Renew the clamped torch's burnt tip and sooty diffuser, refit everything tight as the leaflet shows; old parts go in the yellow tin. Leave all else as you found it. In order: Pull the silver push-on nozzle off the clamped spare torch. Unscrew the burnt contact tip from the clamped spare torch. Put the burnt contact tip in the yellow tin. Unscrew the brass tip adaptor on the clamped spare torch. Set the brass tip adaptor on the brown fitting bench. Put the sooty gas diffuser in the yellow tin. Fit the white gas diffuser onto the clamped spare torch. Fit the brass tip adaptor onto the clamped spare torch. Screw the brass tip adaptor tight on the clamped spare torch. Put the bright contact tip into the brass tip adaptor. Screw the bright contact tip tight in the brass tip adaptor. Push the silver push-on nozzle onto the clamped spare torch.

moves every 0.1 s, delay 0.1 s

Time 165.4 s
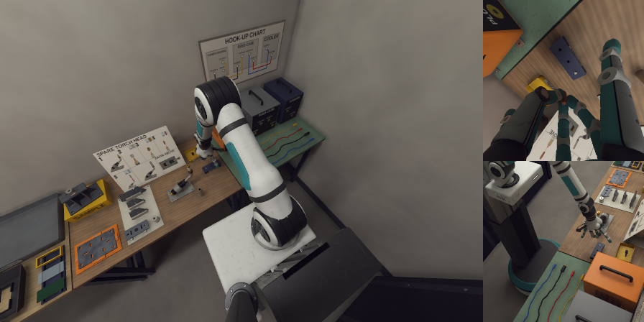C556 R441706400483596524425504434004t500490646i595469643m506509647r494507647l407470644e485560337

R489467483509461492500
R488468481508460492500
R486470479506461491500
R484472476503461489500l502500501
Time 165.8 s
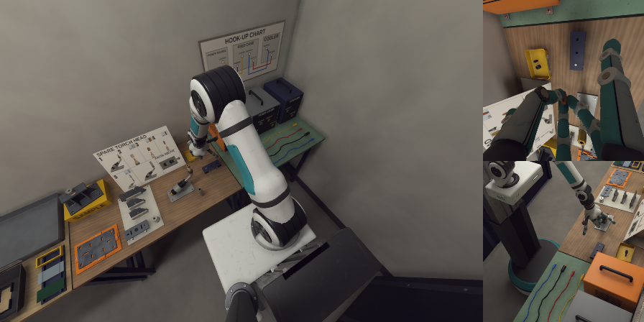C556 R435692392480595525476520405004t500490646i595469643m506509647r494507647l408470644e487551327

R480475473498462487500
R478479471493464486500
R478489472490468486500
R480500475489474486500
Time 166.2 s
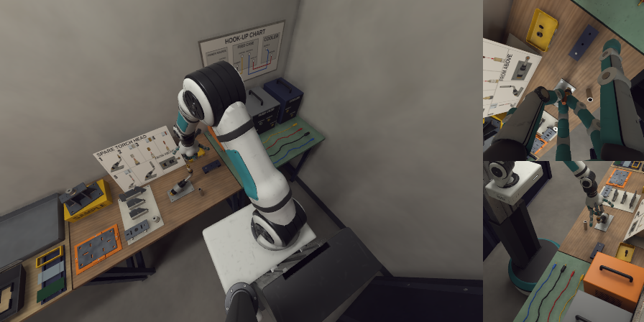C556 R428684382486598515527518405004t500490646i595469643m506509647r494507647l410470645e485548322

R488510484492484490500
R496515493495492495500
R501511498497497498500
hold
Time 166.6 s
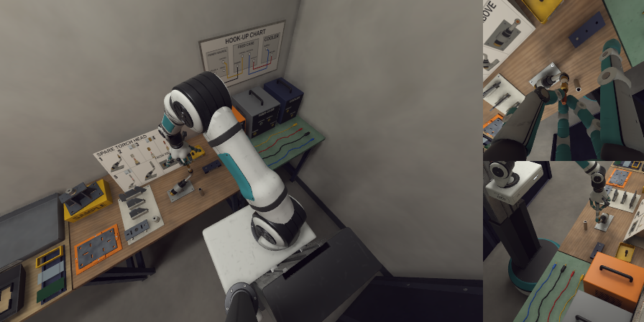C556 R422687375500600501553501415004t500490646i595469643m506509647r494507647l410470645e478554324

hold
hold
R501499499
R501500498
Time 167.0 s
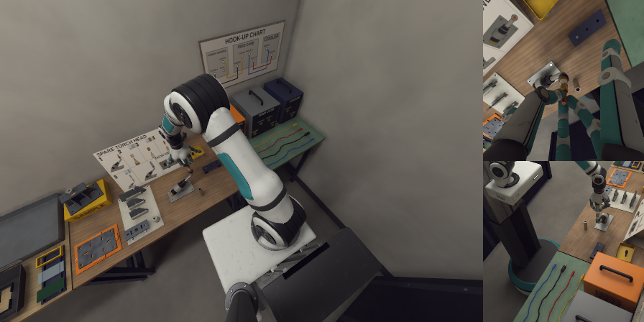C556 R422688375500600500554500416004t500490646i595469643m506509647r494507647l410470645e477555324

R502501498
R502503499
R502503500
R501503500
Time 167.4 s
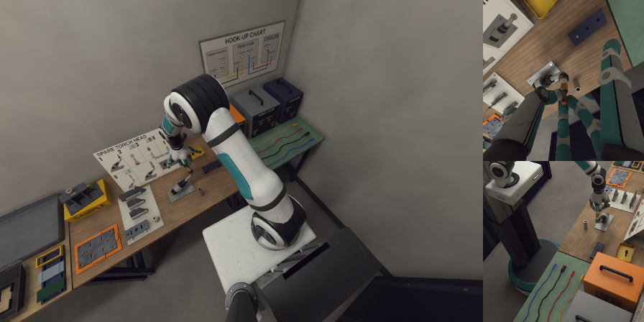C556 R422689374500600500554500416004t500490646i595469643m506509647r494507647l410470645e477556324

R501502499
R501502499
R502502500
R502504500
